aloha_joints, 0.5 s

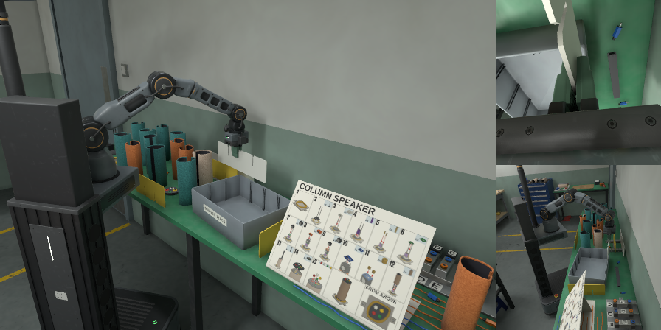R joints 53 51 68 0 61 -106, 405 -464 205, 0 0 -100, 79 -61 0, 3. Torso joints 572. Base. Camera -995 -811 707, 91 19 -36, 21 -98 2
[0.932, 0.894, 1.181, 0.003, 1.070, -1.845, 0.03, 0.572, 0.000, 0.000, 0.000]

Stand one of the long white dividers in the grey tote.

[1.187, 0.865, 1.242, 0.000, 1.039, -2.080, 0.00, 0.572, 0.000, 0.000, 0.000]
